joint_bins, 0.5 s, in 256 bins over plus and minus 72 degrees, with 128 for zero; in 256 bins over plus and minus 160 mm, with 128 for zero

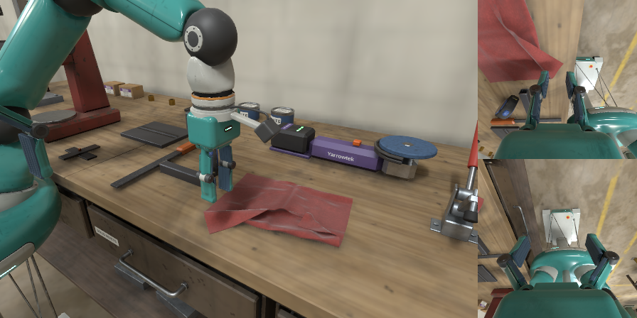R joints -36 43 63 -16 86 39, 495 42 204, 0 0 -100, 0 -100 0, 96. L joints 7 32 79 -22 68 -1, 545 320 94, 0 0 -100, -4 -100 0, 32. Torso joints 524. Camera 809 -7 346, -50 75 -43, 83 56 -1

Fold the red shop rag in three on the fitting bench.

128 128 128 128 128 128 255 131 134 147 119 105 154 84 128
